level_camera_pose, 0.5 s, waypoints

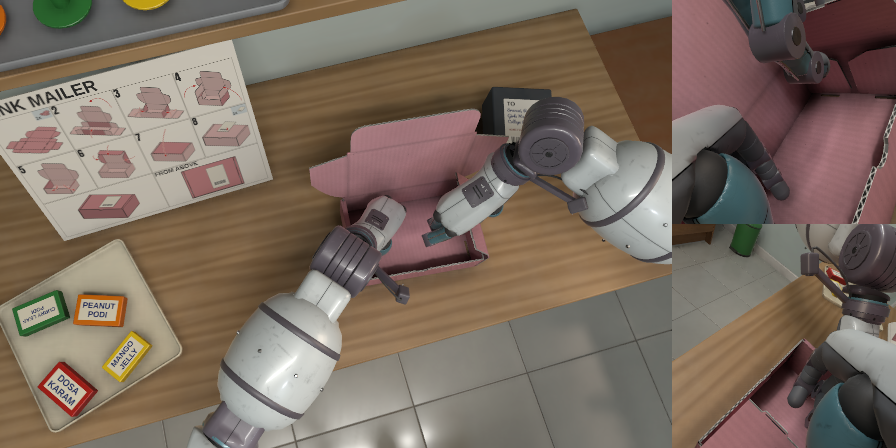R 227 887 256, 7 100 2, -90 7 -43, 35, tips 22 20 139, 23 96 141, 9 55 93. L 98 983 262, 0 100 1, -45 1 -89, 18, tips 21 -30 154, 23 -83 156, 9 -54 93. Camera 1007, 2 96 28, 100 -2 0
R557722314507600502410507457035t500500500i500500500m500500500 L524746315500600501455501411018t500500500i500500500m500500500

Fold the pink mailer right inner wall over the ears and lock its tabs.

R582725321497600498402496478035t500501500 L524749315500600501455500411019t500501500
